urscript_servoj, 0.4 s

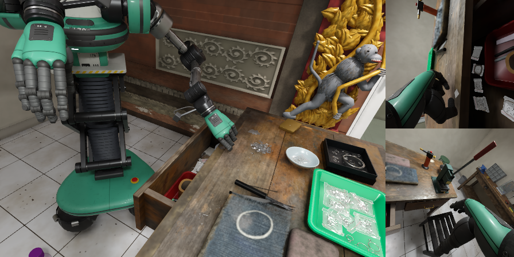R joints 103 20 -86 90 60 -82 71, 576 17 266, 0 0 -100, 100 0 0, 96, tips 15 -12 123, 21 106 124, 4 106 125, -13 107 122, -28 104 102. L joints -1 50 -7 109 1 -65 23, 466 463 10, -2 56 -83, -100 -8 -2, 12, tips 17 -28 106, 18 -66 108, 6 -43 74, -10 -40 66, -21 -39 60. Torso joints 234. Camera 1006 128 461, -79 29 -53, 29 95 8
servoj([1.7943, 0.3544, -1.5073, 1.5681, 1.0464, -1.4391, 1.2316]) # right
rq_move(0) # right
set_thumb([0.015, -0.012, 0.123]) # right
set_index([0.021, 0.106, 0.124]) # right
set_middle([0.004, 0.106, 0.125]) # right
set_ring([-0.013, 0.107, 0.122]) # right
set_little([-0.028, 0.104, 0.102]) # right
servoj([-0.0200, 0.8808, -0.1293, 1.8944, 0.0258, -1.1419, 0.4065]) # left
rq_move(224) # left
set_thumb([0.017, -0.028, 0.106]) # left
set_index([0.018, -0.066, 0.108]) # left
set_middle([0.006, -0.043, 0.074]) # left
set_ring([-0.010, -0.040, 0.066]) # left
set_little([-0.021, -0.039, 0.060]) # left
set_torso([0.234])

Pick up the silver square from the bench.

servoj([-0.0069, 0.8718, -0.1402, 1.8800, 0.0222, -1.1482, 0.4045]) # left
rq_move(223) # left
set_index([0.017, -0.066, 0.108]) # left
set_ring([-0.010, -0.041, 0.066]) # left
